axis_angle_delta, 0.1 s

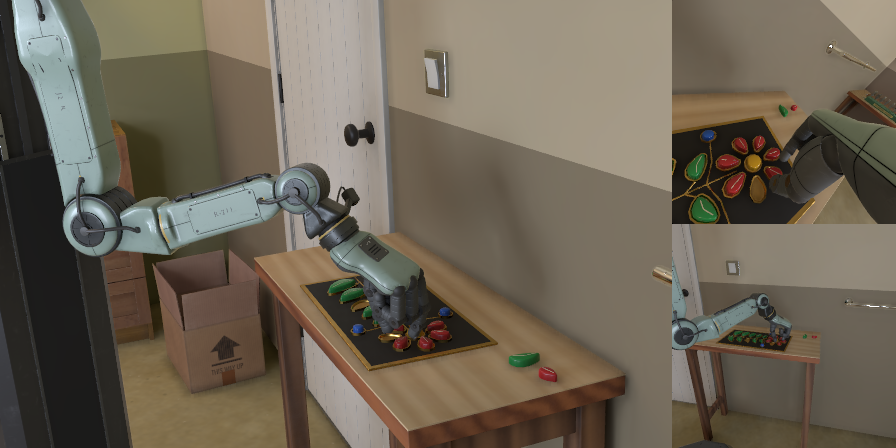R 527 217 42, -1 17 -98, 100 4 0, 14, tips 20 33 149, 21 78 150, 8 53 78, -13 50 72. Base. Camera 1219 -773 575, -60 74 -29, 79 61 -7

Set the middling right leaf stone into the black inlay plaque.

position: 1.3 0.4 1.8; rotation: 0.00 0.00 -1.00 3.0; gripper: 1.1; thumb: 0.0 0.2 0.0; index: 0.0 0.0 0.0; middle: 0.0 -0.1 0.9; ring: 0.0 -0.1 0.6
base: 0.0 0.0 0.0
